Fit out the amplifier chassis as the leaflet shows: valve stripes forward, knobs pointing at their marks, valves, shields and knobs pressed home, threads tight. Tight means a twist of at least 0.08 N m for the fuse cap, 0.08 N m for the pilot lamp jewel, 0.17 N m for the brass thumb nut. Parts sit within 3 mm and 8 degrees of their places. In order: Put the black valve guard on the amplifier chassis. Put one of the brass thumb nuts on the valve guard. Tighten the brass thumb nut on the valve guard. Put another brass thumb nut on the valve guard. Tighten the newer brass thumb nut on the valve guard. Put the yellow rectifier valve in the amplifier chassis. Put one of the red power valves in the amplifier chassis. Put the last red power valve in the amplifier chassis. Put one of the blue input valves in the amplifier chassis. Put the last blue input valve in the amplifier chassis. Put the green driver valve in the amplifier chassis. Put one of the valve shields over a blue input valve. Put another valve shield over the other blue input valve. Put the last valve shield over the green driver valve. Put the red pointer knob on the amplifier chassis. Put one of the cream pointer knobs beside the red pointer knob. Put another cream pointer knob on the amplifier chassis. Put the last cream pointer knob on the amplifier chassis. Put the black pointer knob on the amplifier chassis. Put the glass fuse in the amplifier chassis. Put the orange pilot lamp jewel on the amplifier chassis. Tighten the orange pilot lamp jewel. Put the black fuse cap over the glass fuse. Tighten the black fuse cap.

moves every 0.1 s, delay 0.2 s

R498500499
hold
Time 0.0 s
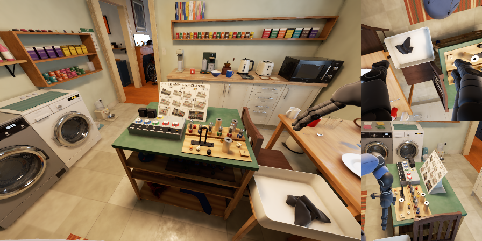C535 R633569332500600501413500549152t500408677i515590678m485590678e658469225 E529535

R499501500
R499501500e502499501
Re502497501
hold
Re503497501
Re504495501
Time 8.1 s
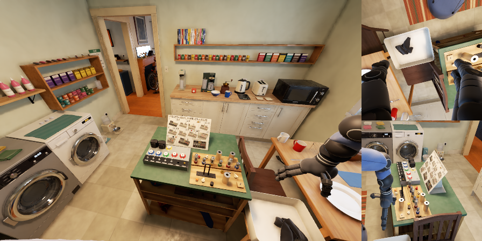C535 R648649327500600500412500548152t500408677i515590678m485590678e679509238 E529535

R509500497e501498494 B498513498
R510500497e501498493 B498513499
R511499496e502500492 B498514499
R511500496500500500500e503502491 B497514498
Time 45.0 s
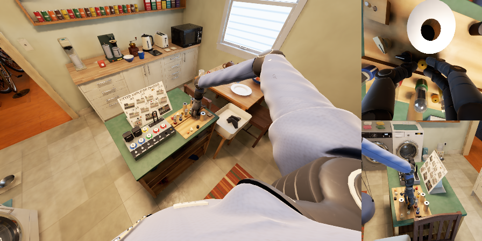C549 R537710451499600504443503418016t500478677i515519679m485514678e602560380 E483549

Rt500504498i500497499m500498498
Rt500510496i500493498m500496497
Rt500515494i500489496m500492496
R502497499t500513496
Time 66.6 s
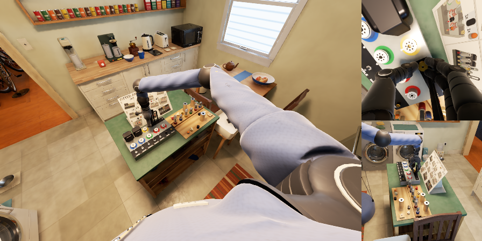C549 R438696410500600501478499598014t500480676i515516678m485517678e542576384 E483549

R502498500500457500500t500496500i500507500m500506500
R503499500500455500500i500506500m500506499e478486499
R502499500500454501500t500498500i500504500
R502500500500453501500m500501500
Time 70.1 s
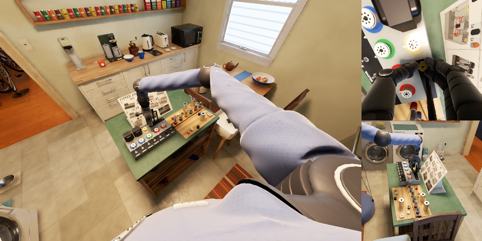C549 R438696410499600500470499595011t500482676i515514678m485517678e542576384 E483549

R502500499500501500500
hold
hold
R502500499500499500500t500507497i500495498m500494498
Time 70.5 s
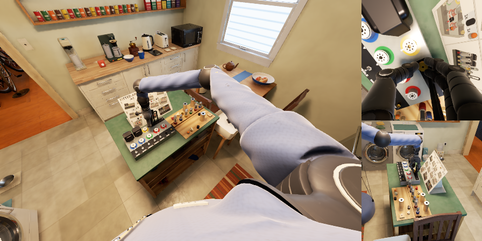C549 R438696410499600500480499598011t500482676i515514678m485517678e542577384 E483549

Rt500501500i500499500m500499500
R501500499500498500500t500498500i500501500m500501500
R502500499500495500500t500497500i500503500m500503500
R502499499500482500500t500497500i500504500m500504500
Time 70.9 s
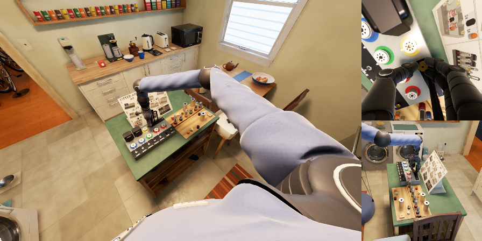C549 R438696410499600500479499598013t500481677i515515678m485518679e542577384 E483549

R503498499500467500500t500495500i500508500m500506500
R502499500500457500500i500508500e478485499
R502500500500454500500i500505500
R502499500500454500500m500501500
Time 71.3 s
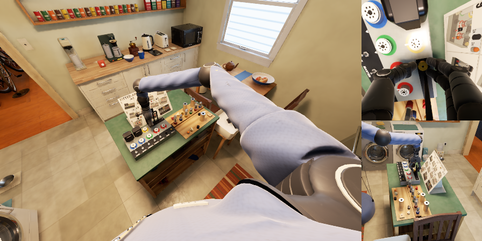C549 R438695410499600500448499585023t500476677i515521678m485523679e542575384 E483549

R502500499500454500500
R502500500500454501500e478487498
R502501500500456501500
R502501500500465500500
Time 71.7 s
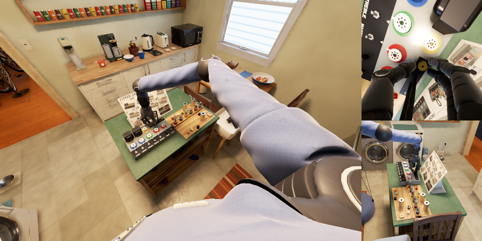C549 R438695410500600500406500534028t500475677i515525678m485525679e539567385 E483549

R502503499500477500500
R502502500500489500500
hold
hold
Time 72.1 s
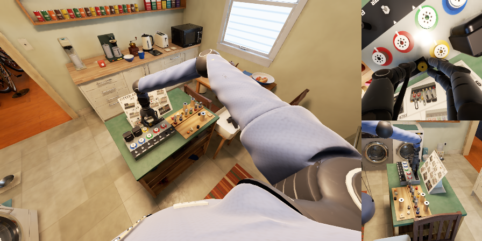C549 R438696410500600500401500490028t500475677i515525678m485525679e537561385 E483549

hold
Rt500505500i500495500m500494500
hold
Rt500505500i500495500m500494500
Rt500505500i500495500m500494499
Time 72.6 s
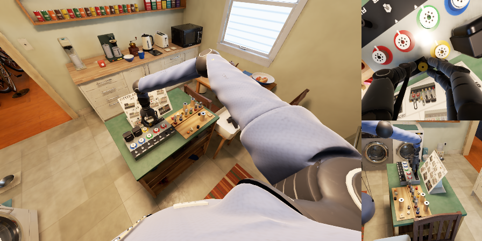C549 R439696410500600500401500489023t500477677i515522678m485522679e537561385 E483549

Rt500501500i500495500m500494499
Ri500495500m500499500
Rt500504499i500498499m500497499
Rt500510497i500496498m500493498
Rt500513495i500494497m500490496
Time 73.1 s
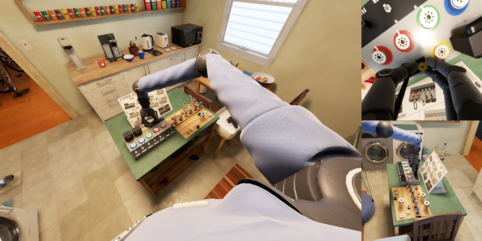C549 R438696410500600500401500489016t500479677i515517679m485518679e537561385 E483549

hold
R501500499500511500500i500493498e485509496
R501500498500531500500m500490497
R501500498500545500500t500511496e491523496
